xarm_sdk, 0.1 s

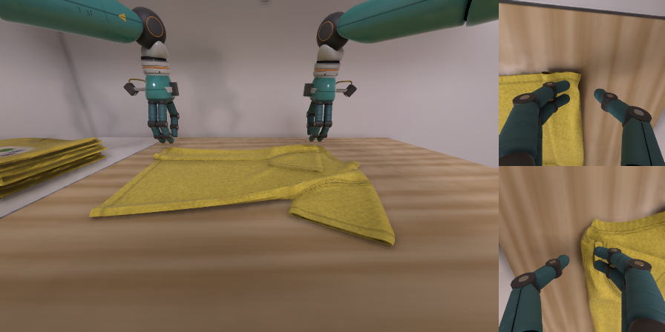R 679 -190 57, 13 1 -99, -99 1 -13, 36, tips 0 -27 145, 12 26 146, -12 26 147. L 653 223 57, 9 1 -100, 100 0 9, 36, tips 0 27 146, 12 -26 147, -12 -26 147. Base. Head 0 22. Camera 187 0 152, 93 0 -38, 0 -100 0
right.set_servo_cartesian([678.8, -189.5, 56.6, -172.5, 0.4, -90.6])
right.set_gripper_position(243)
right.move_thumb(0.0, -27.4, 145.1)
right.move_index(11.5, 25.8, 146.3)
right.move_middle(-11.5, 25.6, 146.6)
left.set_servo_cartesian([653.1, 222.5, 57.5, 175.1, -0.4, 89.9])
left.set_gripper_position(241)
left.move_thumb(0.0, 27.1, 145.9)
left.move_index(11.5, -25.6, 146.5)
left.move_middle(-11.5, -25.8, 146.8)
base.move(0.0, 0.0, 0.0)
head.move(0.0, 22.1)

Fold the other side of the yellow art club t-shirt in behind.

right.set_servo_cartesian([671.7, -188.0, 64.6, -173.2, 0.4, -90.6])
right.set_gripper_position(251)
right.move_thumb(0.0, -27.5, 145.1)
right.move_index(11.5, 27.3, 146.3)
right.move_middle(-11.5, 26.3, 146.5)
left.set_servo_cartesian([647.5, 222.5, 65.5, 175.3, -0.4, 89.9])
left.set_gripper_position(248)
left.move_thumb(0.0, 27.2, 145.9)
left.move_index(11.5, -27.1, 146.5)
left.move_middle(-11.5, -26.9, 146.8)
base.move(-0.1, 0.0, 0.0)
head.move(-0.1, 22.2)
